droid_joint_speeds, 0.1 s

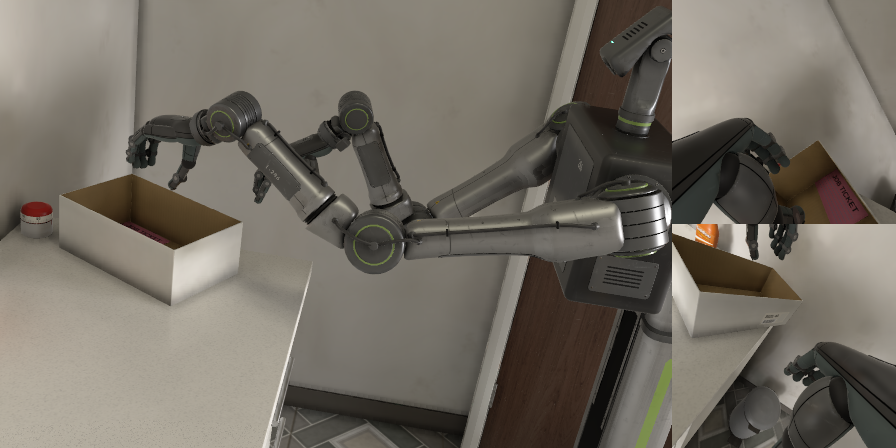R joints 51 -6 104 -10 -116 11, 703 -91 91, 0 0 -100, 100 0 0, 114, tips 18 -13 147, 25 124 148, 5 125 149, -15 125 145, -33 123 122. L joints 71 13 57 31 -69 -12, 940 98 190, 30 -16 -94, -82 45 -34, 53, tips 18 -20 148, 25 -91 149, 5 -92 149, -15 -92 145, -33 -95 130. Torso joints 688. Camera 545 1534 783, 3 -91 -41, -99 -9 14

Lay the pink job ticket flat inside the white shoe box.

[0.00, 0.00, 0.00, 0.01, 0.00, 0.00, 0.00, 0.000, 0.000, 0.000, 0.000, 0.000, 0.000, 0.000, 0.000, 0.000, 0.000, 0.000, 0.000, 0.000, 0.000, 0.000, -0.19, 0.04, 0.69, -0.02, -0.44, 0.24, 0.36, -0.001, 0.037, 0.001, 0.000, -0.040, 0.000, 0.000, -0.042, 0.001, 0.000, -0.040, 0.000, -0.001, -0.022, 0.011, 0.001]
